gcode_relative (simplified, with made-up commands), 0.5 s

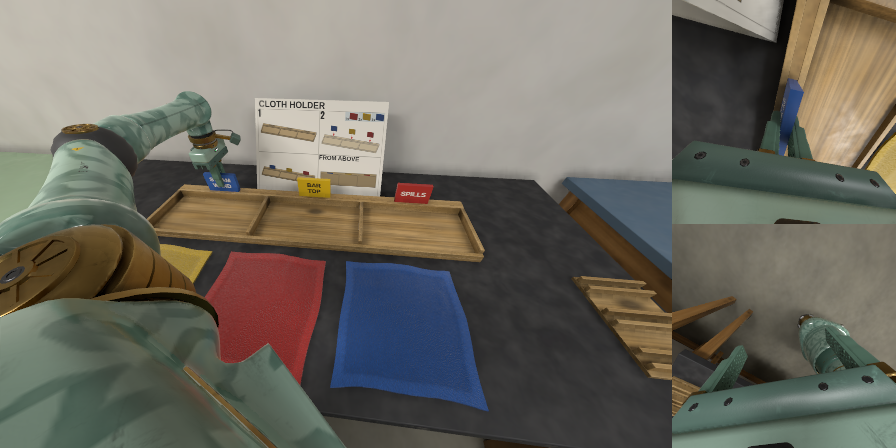R 265 -492 178, -1 0 -100, -100 -2 1, 110. L 342 753 68, 2 0 -100, -78 -62 -1, 11. Base. Head 45 43. Camera 159 58 457, 52 51 -68, 70 -71 0

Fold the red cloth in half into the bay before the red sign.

T1 G91 G1 X35.5 Y37.2 Z-6.3 A0.0 B0.0 C0.0 S40.1
T2 G91 G1 X-0.4 Y-0.5 Z13.7 A0.0 B0.0 C0.0 S42.3
